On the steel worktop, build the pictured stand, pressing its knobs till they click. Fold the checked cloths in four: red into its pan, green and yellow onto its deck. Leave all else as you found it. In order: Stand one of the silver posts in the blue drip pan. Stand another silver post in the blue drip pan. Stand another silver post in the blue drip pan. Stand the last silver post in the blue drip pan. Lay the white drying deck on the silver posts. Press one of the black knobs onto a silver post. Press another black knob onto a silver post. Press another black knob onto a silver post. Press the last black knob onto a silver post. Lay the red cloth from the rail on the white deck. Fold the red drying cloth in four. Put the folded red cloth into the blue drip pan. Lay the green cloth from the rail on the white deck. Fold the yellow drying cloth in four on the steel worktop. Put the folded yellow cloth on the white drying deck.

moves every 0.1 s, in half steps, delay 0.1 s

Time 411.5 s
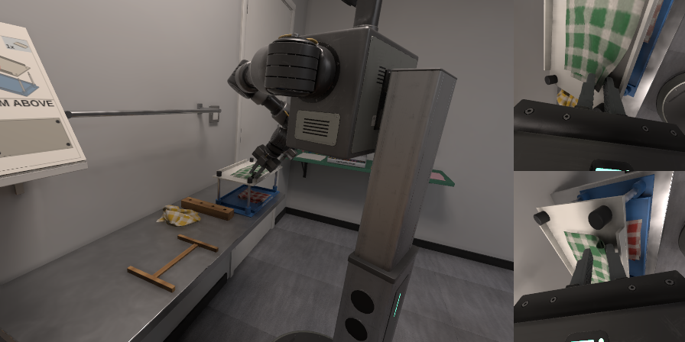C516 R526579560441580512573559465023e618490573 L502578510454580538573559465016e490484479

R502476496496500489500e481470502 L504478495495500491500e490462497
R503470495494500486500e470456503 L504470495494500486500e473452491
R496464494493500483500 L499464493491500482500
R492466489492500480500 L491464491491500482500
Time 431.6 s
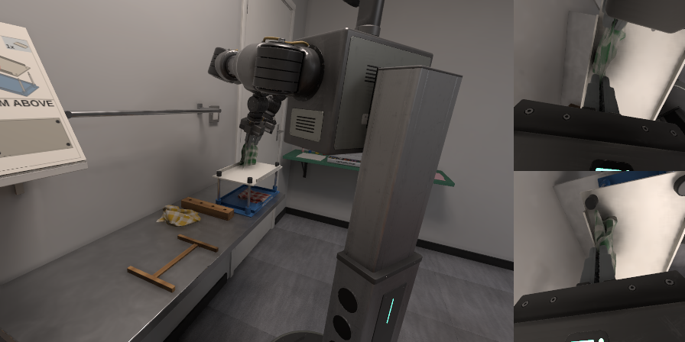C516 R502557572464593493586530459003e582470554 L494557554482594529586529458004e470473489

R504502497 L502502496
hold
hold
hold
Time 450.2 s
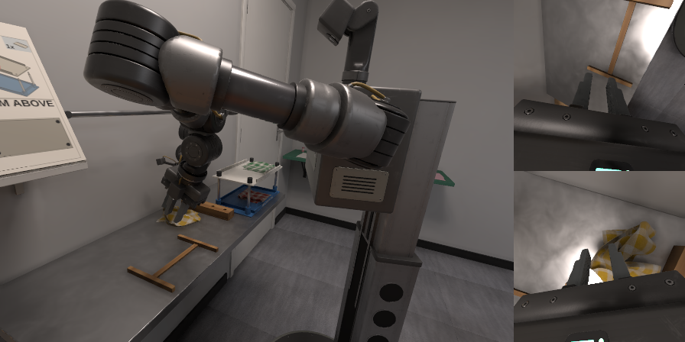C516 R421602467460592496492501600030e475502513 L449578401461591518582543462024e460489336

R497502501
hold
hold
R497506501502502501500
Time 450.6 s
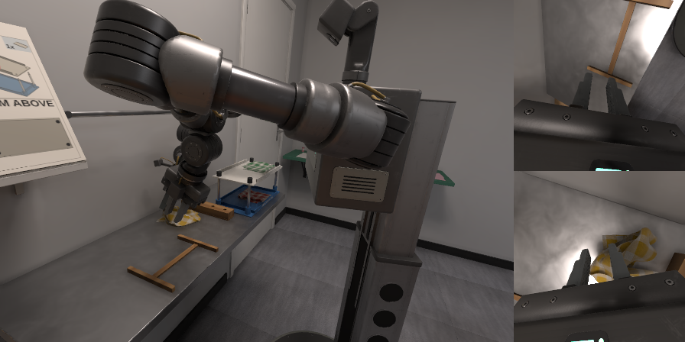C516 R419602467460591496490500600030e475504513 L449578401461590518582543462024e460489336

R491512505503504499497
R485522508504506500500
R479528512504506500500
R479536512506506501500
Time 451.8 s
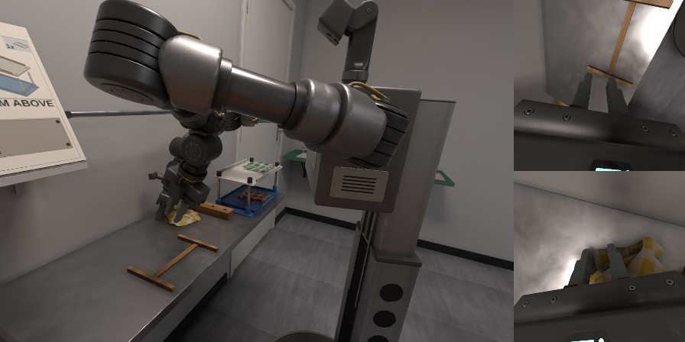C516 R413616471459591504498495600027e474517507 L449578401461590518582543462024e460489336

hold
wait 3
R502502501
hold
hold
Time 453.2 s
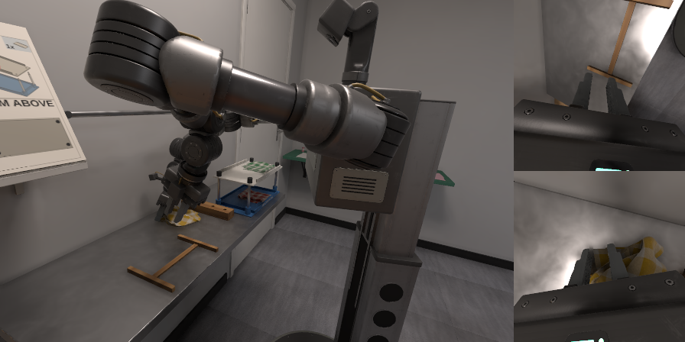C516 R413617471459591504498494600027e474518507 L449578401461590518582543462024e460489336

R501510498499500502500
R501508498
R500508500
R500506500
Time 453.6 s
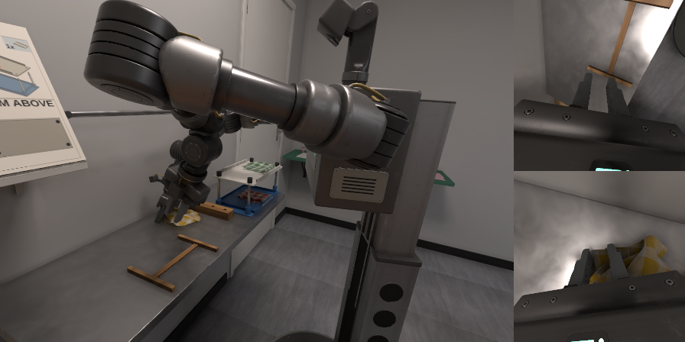C516 R413619471459591504498495600027e474519507 L449578401461590518582543462024e460489336

hold
R500500500
hold
hold
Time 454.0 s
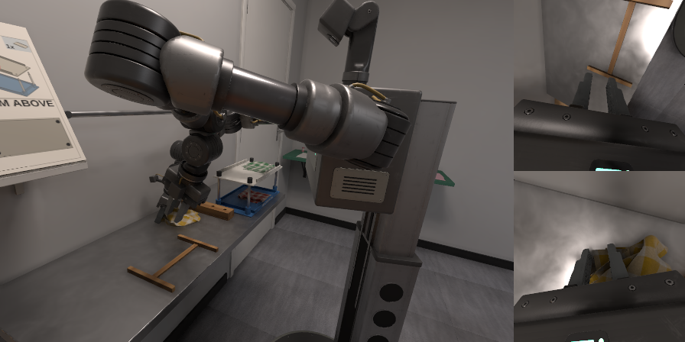C516 R413619471459591504498494600027e474519507 L449578401461590518582543462024e460489336

hold
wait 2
R500502500
R500502500503500499500
R501502498504500500500
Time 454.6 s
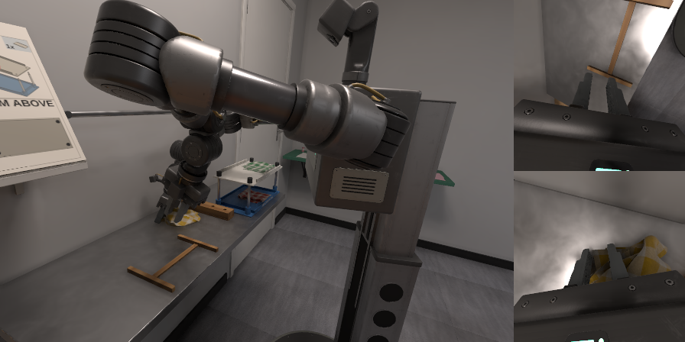C516 R413619471459591504498495600027e474519507 L449578401461590518582543462024e460489336

R501504498504500500500
R500504500504500500500
R500504500506500501500
hold
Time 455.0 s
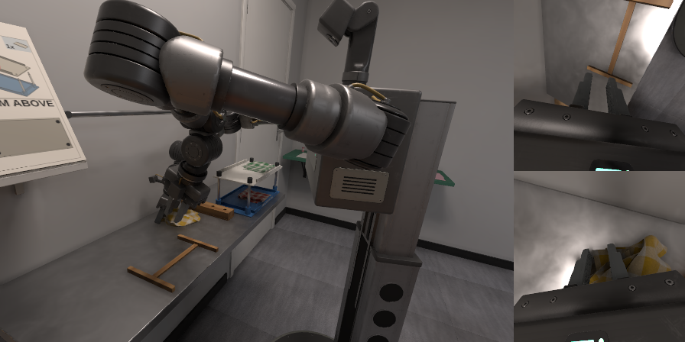C516 R413619471459591507498492600027e473519505 L449578400461590518582543462024e460489336

R500506500504500500500
R500506500
hold
hold
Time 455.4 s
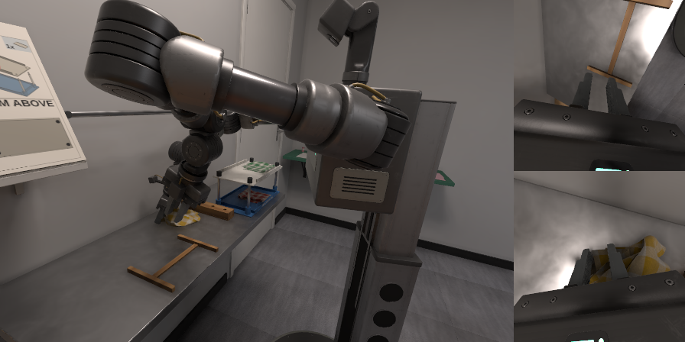C516 R413619471458590509498489599026e473519503 L450578401461590518582543462024e460489336

R500506500501500498494
hold
hold
R499506502500500500497
hold
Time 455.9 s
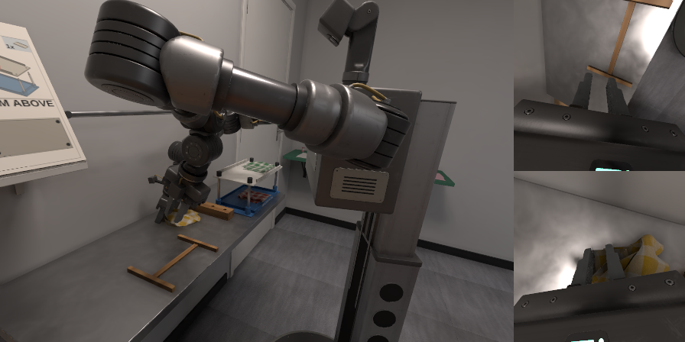C516 R413619471459591509498489599021e473519503 L450578400461590518582543462024e460489336

hold
hold
R499506502500500500494
hold
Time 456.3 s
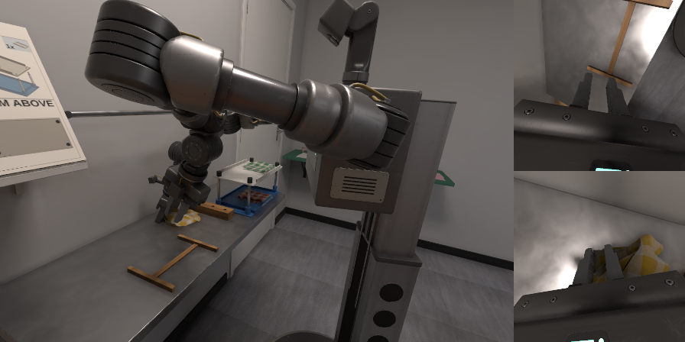C516 R413619471458590509498489599018e473519503 L450578400461590518582543462024e460489336

hold
R500506500
R500506500499500497496
hold
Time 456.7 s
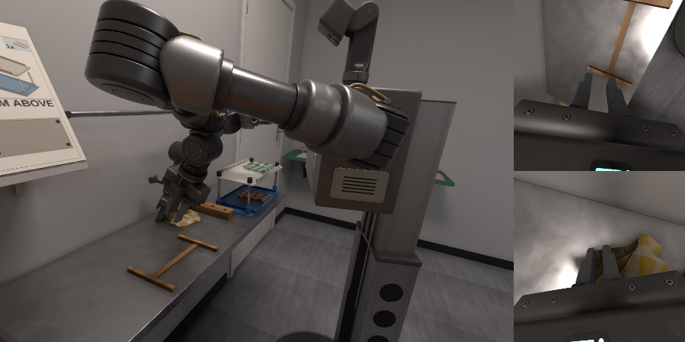C516 R413619471458590510498489599007e473519503 L450578401461590518582543462024e460489336

R500506500500500500497
hold
hold
hold
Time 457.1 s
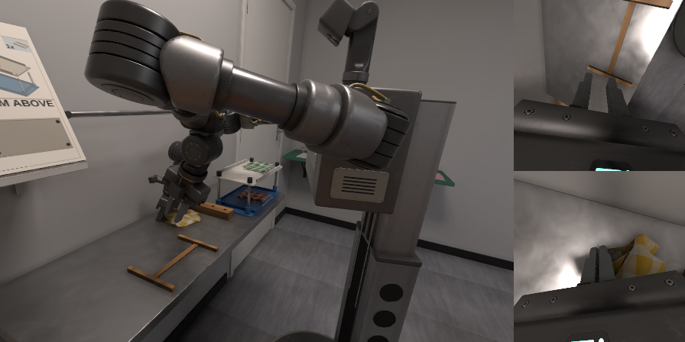C516 R413619471458590510498488599002e473519503 L450578401461590518582543462024e460489336

R501506498499498497497
hold
hold
R503504499498500499504
R503500499497500501500
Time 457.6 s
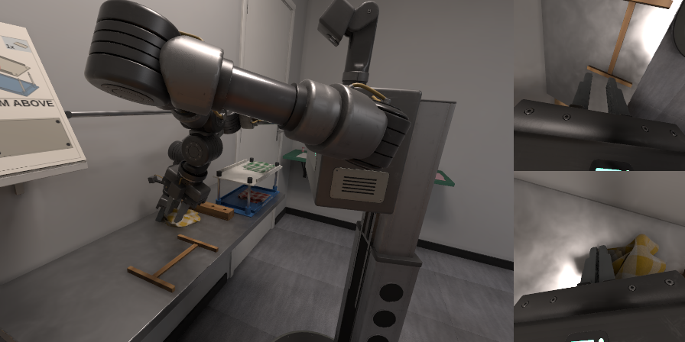C516 R413619471459591509497489599002e473519503 L449578401461590518582543462024e460489336

R504492497496500500500
R506484496493500501500
R506476496493500501500
R506474496492500503500
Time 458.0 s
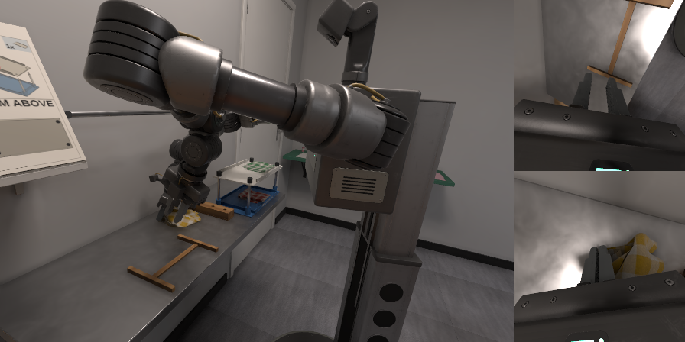C516 R414617470458591506498492600002e473518505 L449578401461591518582543462024e460489336

R507474495492500503500
R509476495493500501500
R507476495493500501500
R506478496493500501500
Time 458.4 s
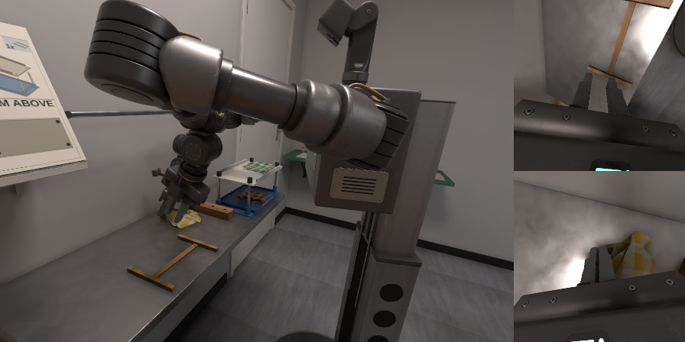C516 R415612469457590502498497600002e474515510 L449578401461590518582543462024e460489336

R506484496
R503488499496500500500
hold
R500498500
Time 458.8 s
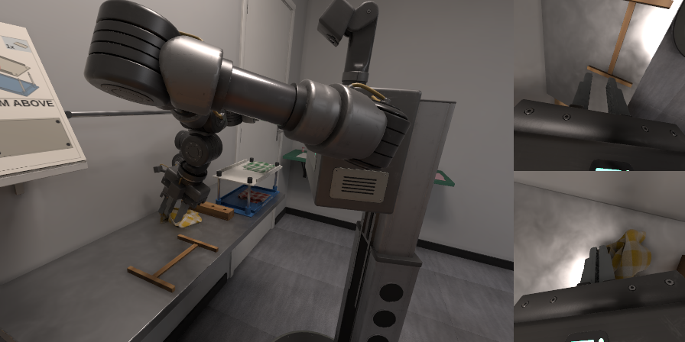C516 R416609469457590499498500600002e475513513 L449578401461590518582543462024e460489336

hold
hold
R505492498501500503500
R510484498
R518470495500498504500
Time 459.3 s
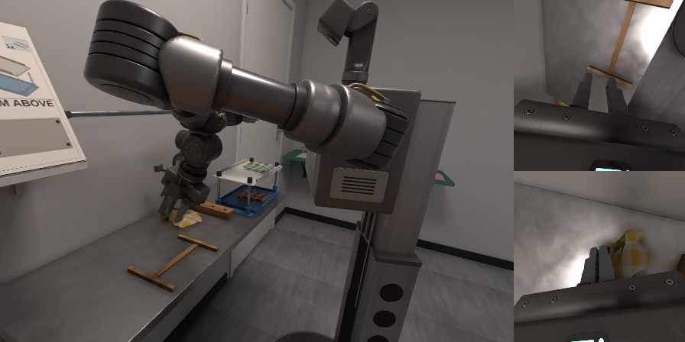C516 R417608469456590499498500600002e475512514 L449578401461591518582543462024e460489336

R525458494499496506500
R530450492499496506500
R532448493501498507500
R532448493501498507500e506456510
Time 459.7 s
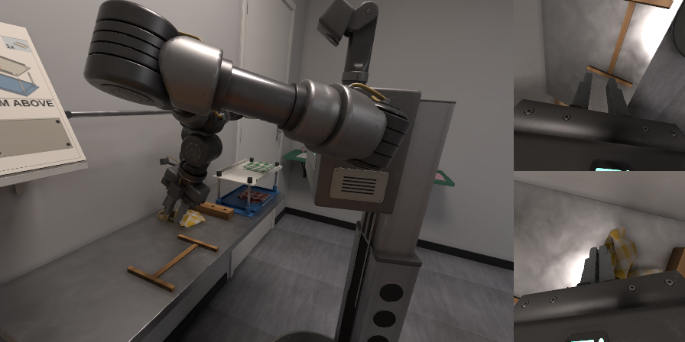C516 R422600467452588498496500600002e476507517 L449578401461591518582543462024e460489336

R532448493500498509500
R530448492500496509500
R531448491500496509500
R528444489500496509500
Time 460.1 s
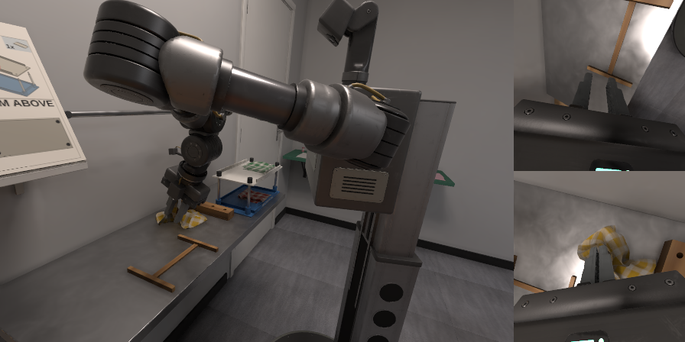C516 R428589466447585497494500600002e478499519 L449578401461591518582543462024e460489336

R528444489499494511500
R526446488499494511500
R526444488498494513500
R526444488498494513500e511456501
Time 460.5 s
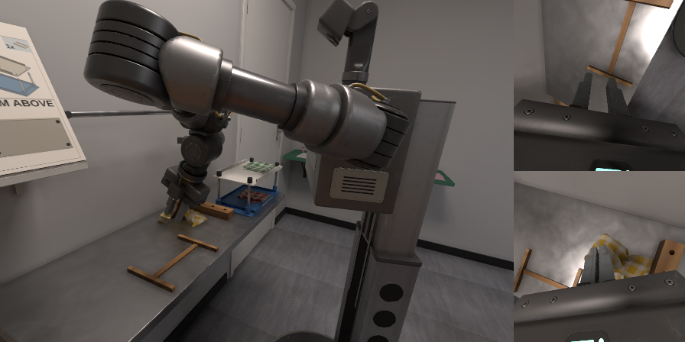C516 R433578464441580494490500600002e479492521 L449578401461591518582543462024e460489336

R526444488498494513500e512454499
R524444487498494513500e512456499
R521442488499492511500e513458500
R517440488497492510500e516458503
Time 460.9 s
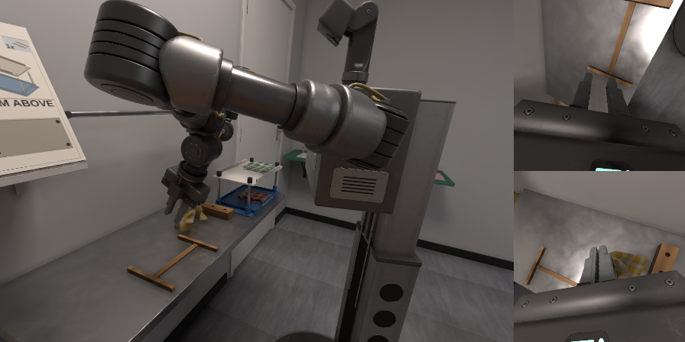C516 R438567461434575491486500599002e482483521 L449578401461591518582543462024e460489336

R512438488497492510500e518458504
R510438489497492510500e521460508
R510438489497490510500
R510438489497490510500
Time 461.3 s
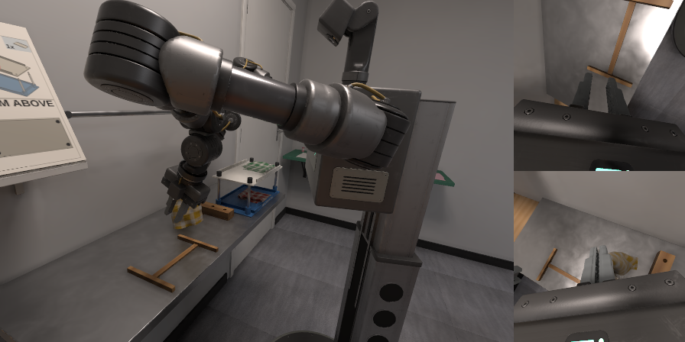C516 R441555459430570486480500598002e485475521 L449578401461591518582543462024e460489336

R510438489497492510500
R508438488498492508500
R508438488498492508500
R505438489499492506500
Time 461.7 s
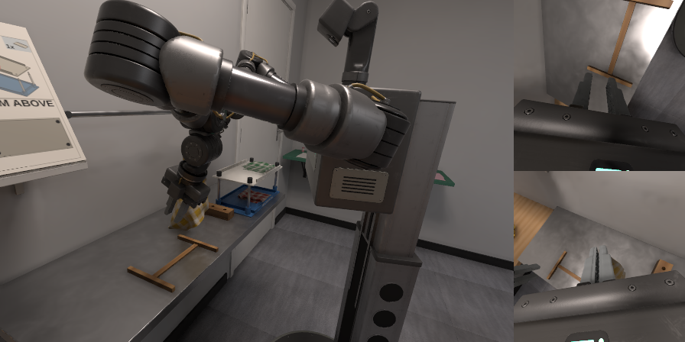C516 R442543457427565481475500597002e490468524 L449578401461591518582543462024e460489336

R502438492500492504500e530466517
R502436492498492504500e532466517
R502436492498492504500e531470519
R502440492498492504500e529476518
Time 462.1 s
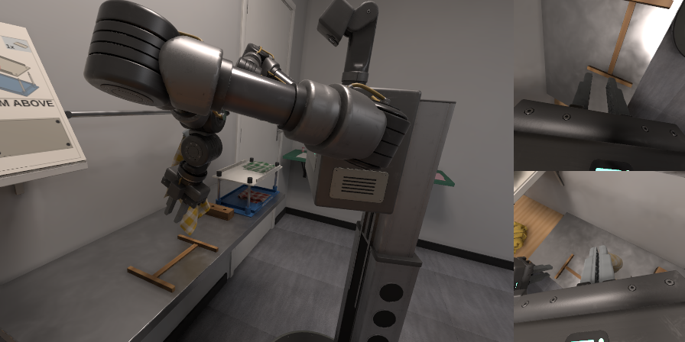C516 R443530455426563476470500595002e495461527 L449578401461591518582543462024e460489336

R500444491499492502500
R501458494499494502500
R500470496
R501486498
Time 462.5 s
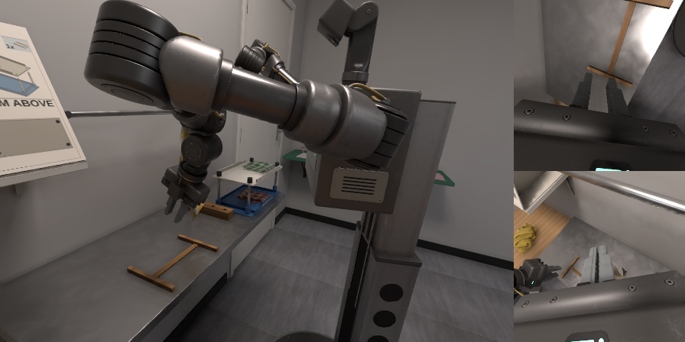C516 R443520454426561473465500594002e500457530 L449578401461591518582543462024e460489336

hold
hold
hold
hold
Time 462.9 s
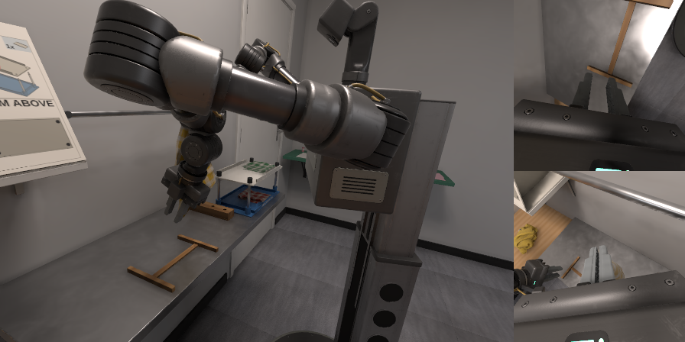C516 R443519454426561473465500594002e501456530 L449578401461590518582543462024e460489336

hold
R500500500
hold
hold
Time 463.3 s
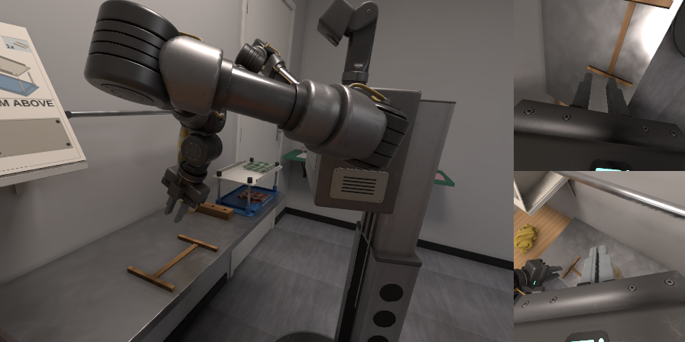C516 R443519454426561473465500594002e501456530 L449578401461590518582543462024e460489336

hold
hold
hold
hold
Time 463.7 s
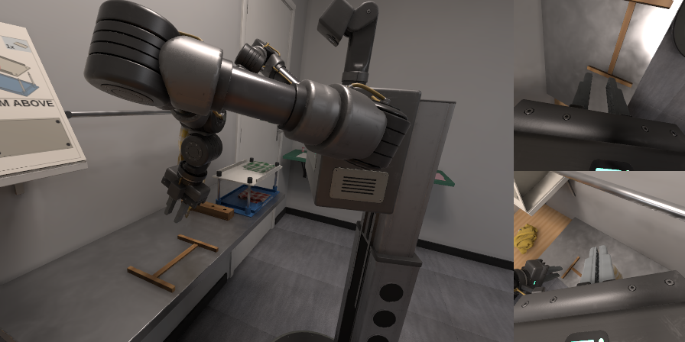C516 R443519454426561473465500594002e501456530 L449578401461591518582543462024e460489336

hold
hold
hold
hold
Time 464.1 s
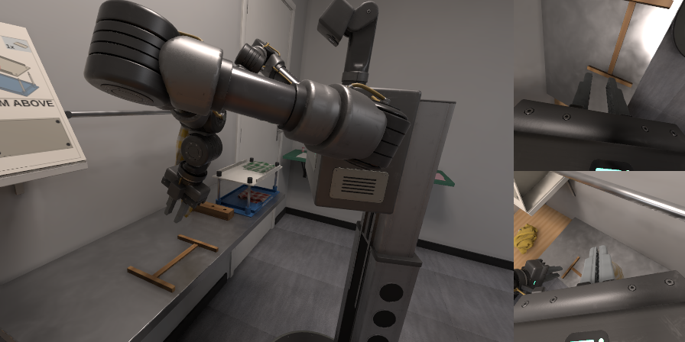C516 R443519454426561473465500594002e501456530 L449578401461591518582543462024e460489336

hold
hold
hold
hold
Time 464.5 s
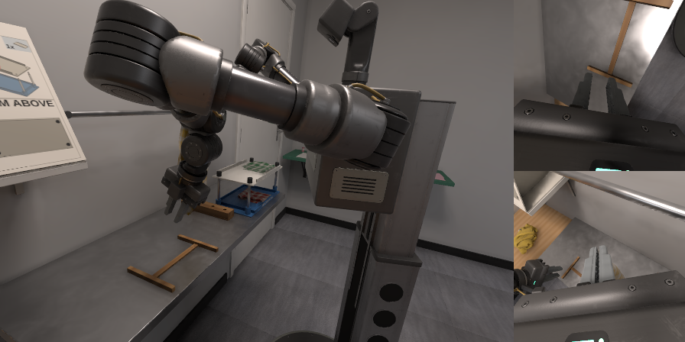C516 R443519454426561473465500594002e501456530 L449578401461590518582543462024e460489336

hold
hold
hold
hold
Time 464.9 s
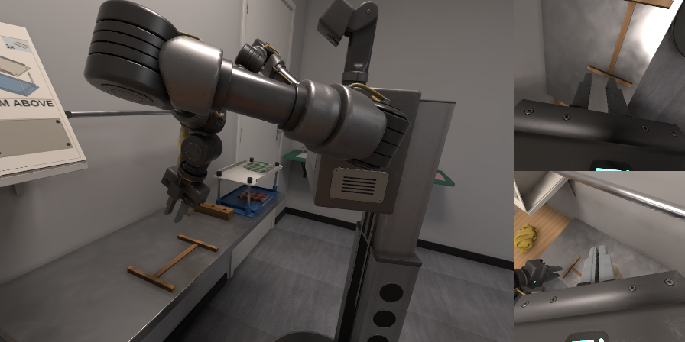C516 R443519454426561473465500594002e501456530 L449578401461590518582543462024e460489336

hold
hold
hold
hold
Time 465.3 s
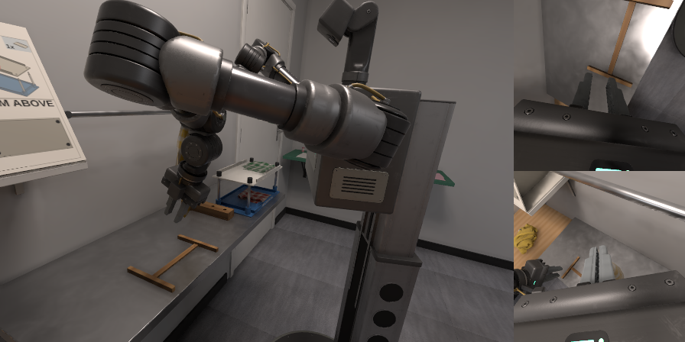C516 R443519454426561473465500594002e501456530 L449578401461590518582543462024e460489336

hold
hold
hold
hold
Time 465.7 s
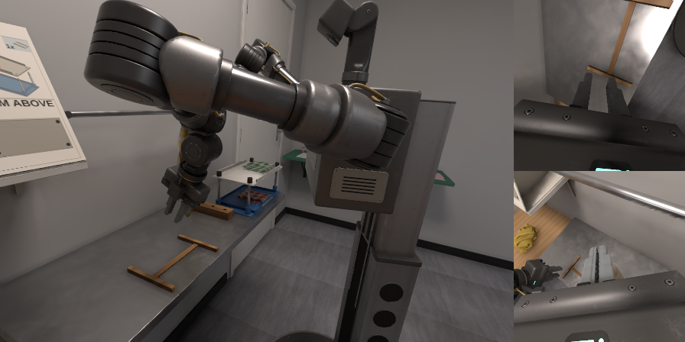C516 R443519454426561473465500594002e501456530 L449578401461591518582543462024e460489336

hold
hold
hold
hold
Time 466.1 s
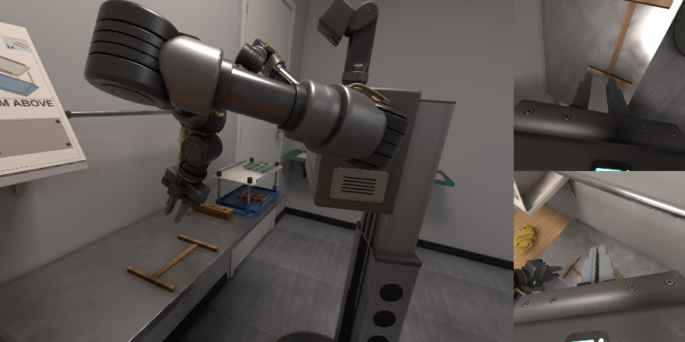C516 R443519454426561473465500594002e501456530 L449578401461590518582543462024e460489336

hold
hold
hold
hold
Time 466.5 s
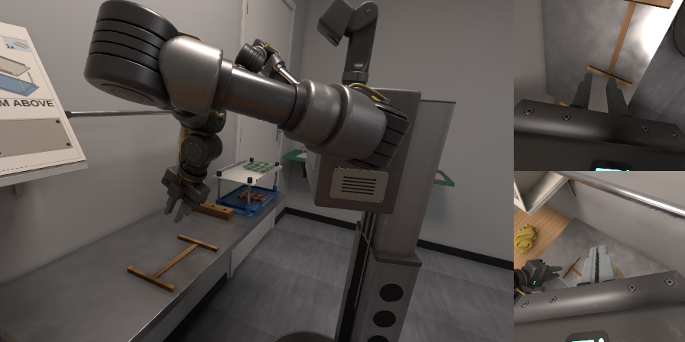C516 R443519454426561473465500594002e501456530 L449578401461590518582543462024e460489336

hold
hold
hold
hold
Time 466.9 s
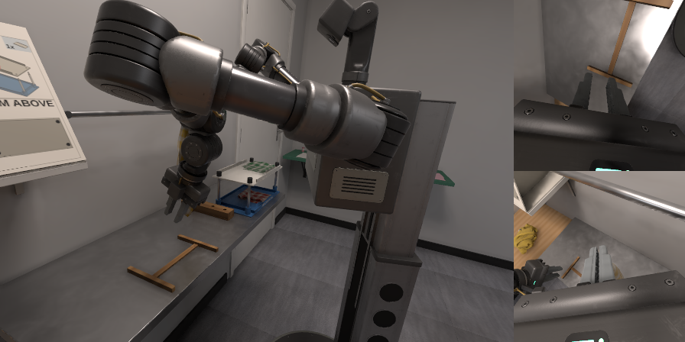C516 R443519454426561473465500594002e501456530 L449578401461590518582543462024e460489336

hold
hold
L500498500504498500500
L502498501511498501500
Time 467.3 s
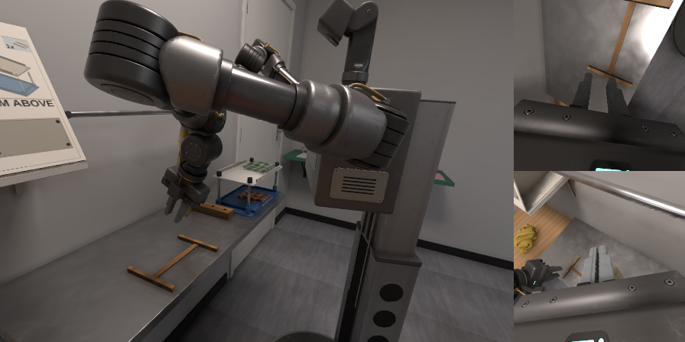C516 R443519454426561473465500594002e501456530 L449578401461590518582543462024e460489336

L501498503521496503500
L503498504530494503500
L503498504536492504500
L504496502538492505500
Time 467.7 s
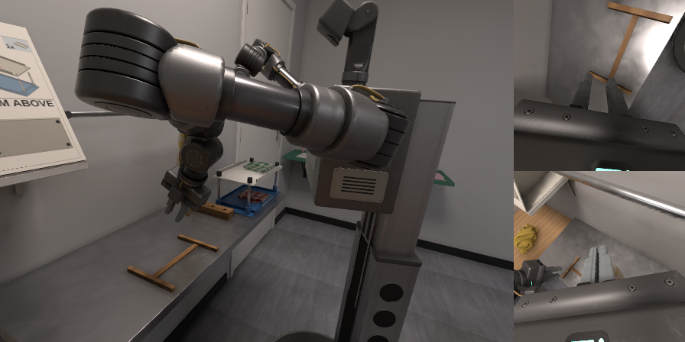C516 R443519454426561473465500594002e501456530 L450578401459586530583549472024e462493328

L503496504539492506500
L503496504540492504500
L503494504539492503500
L503494504538492505500
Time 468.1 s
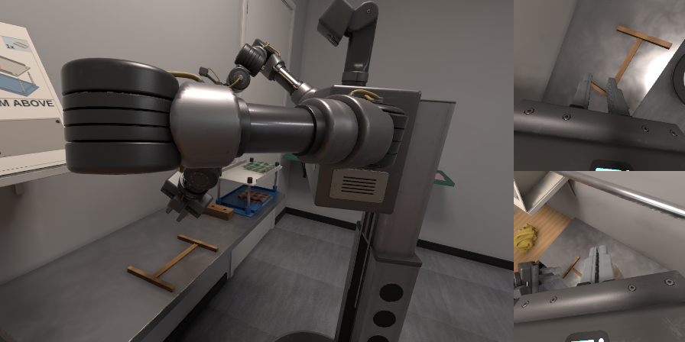C516 R443519454426561473465500594002e501456530 L450577402455575549582556491024e468506310

L503494504538494505500
L503494504539494503500
L502494505538496496500
L503496508537500491500e551544458
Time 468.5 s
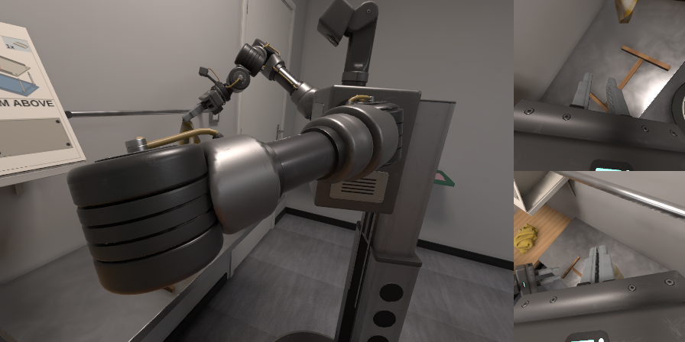C516 R443519454426561473465500594002e501456530 L451576403451560563581558509024e480522296

L500498513536506486500
L501498516535508483500
L501498516535508482500
L502498514534508481500
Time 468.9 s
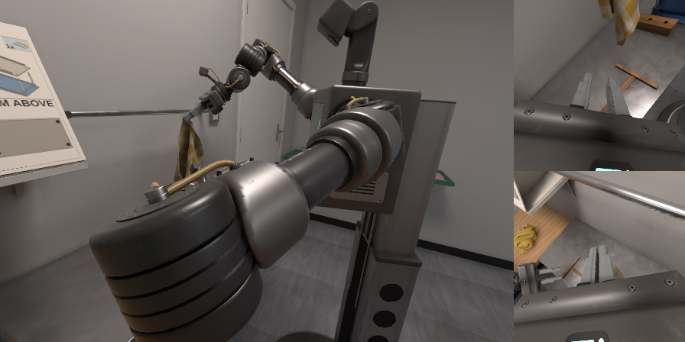C516 R443519454426561473465500594002e501456530 L451575405458548577587546519024e487529289

L502498514534510481500
L501498516534510481500
L500498513534508481500
L500498513534508481500
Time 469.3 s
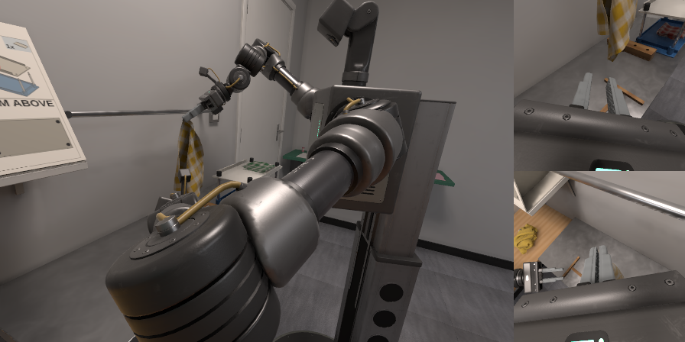C516 R443519454426561473465500594002e501456530 L451575408469534589593529522024e491534288

L501498512533508482500
L501498512533510482500
L501496512531508482500
L499496511530508483500
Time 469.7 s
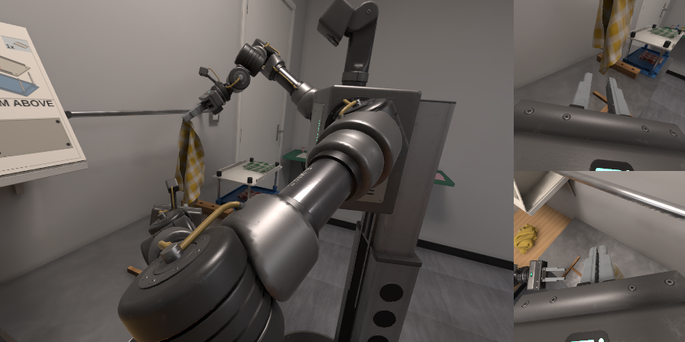C516 R443519454426561473465500594002e501456530 L451574410477516596597512521024e492540289

L500498509524506487500
L499498506516504490500
hold
hold
